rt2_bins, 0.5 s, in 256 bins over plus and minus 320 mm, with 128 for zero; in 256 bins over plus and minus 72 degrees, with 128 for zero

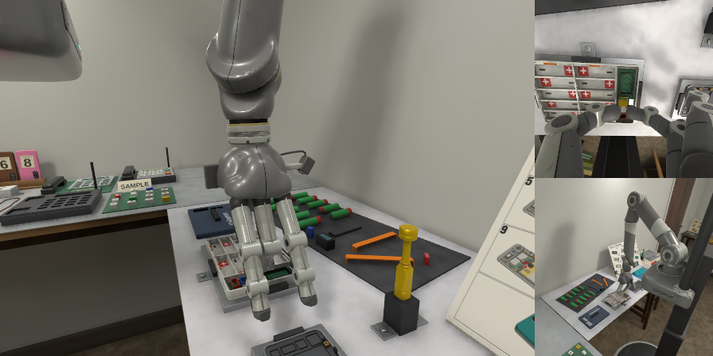R 353 -60 49, -1 -3 -100, -13 -99 3, 7, tips 0 -17 158, 30 105 172, 0 13 160, -30 105 172. Camera 184 -407 270, 47 85 -24, 87 -49 -3

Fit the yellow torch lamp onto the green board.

0 128 128 124 127 127 128 255 128 128 128 128 128 128 128 128 128 128 128 128
